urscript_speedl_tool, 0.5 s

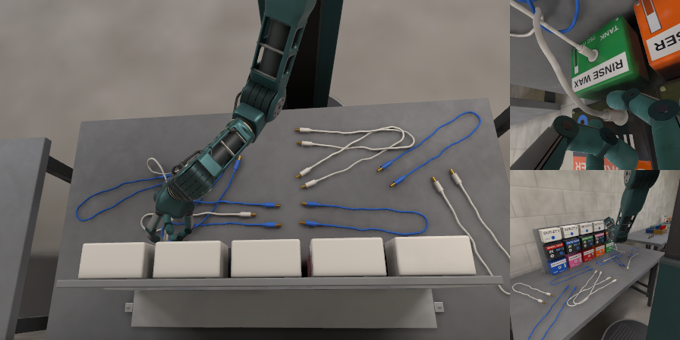R -325 877 145, -42 70 -57, 39 -43 -81, 34, tips 0 29 106, 20 12 152, -20 12 153. Base. Camera 1799, -11 94 32, 99 11 0

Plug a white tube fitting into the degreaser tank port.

speedl(in_tool([0.024, -0.009, -0.088, -0.05, 0.16, -0.12]), a=5)
rq_move(195)
set_thumb([0.000, 0.000, 0.000])
set_index([0.000, 0.000, 0.000])
set_middle([0.000, 0.000, 0.000])
set_base([0.000, 0.000, 0.000])
